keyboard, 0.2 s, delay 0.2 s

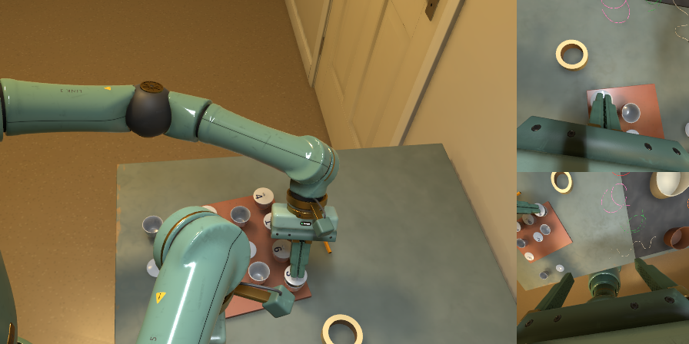R -19 670 261, 0 100 0, 8 0 -100, 110. L 138 876 469, -2 87 -49, -100 -1 2, 2. Camera 951, 6 79 62, 100 -8 0

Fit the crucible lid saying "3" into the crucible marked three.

L> f4 x2
